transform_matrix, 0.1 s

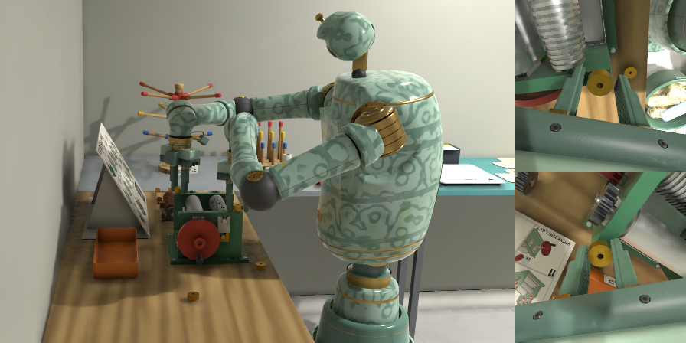R 539 -135 158, 0 0 -100, -78 63 0, 25. L 379 23 156, 0 0 -100, -96 27 0, 36. Base. Camera 503 1817 708, -9 -97 -25, -100 8 5
right matrix: -0.625 -0.780 0.001 0.539 -0.780 0.625 0.001 -0.135 -0.001 0.000 -1.000 0.158; gripper: 0.025
left matrix: -0.274 -0.962 0.002 0.379 -0.962 0.274 -0.004 0.023 0.003 -0.003 -1.000 0.156; gripper: 0.036
base: 0.000 0.000 0.000

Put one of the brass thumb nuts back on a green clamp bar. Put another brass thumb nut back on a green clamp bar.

right matrix: -0.206 -0.978 0.002 0.540 -0.978 0.206 0.004 -0.134 -0.005 -0.001 -1.000 0.157; gripper: 0.036
left matrix: 0.180 -0.984 0.003 0.380 -0.984 -0.180 -0.002 0.023 0.003 -0.002 -1.000 0.156
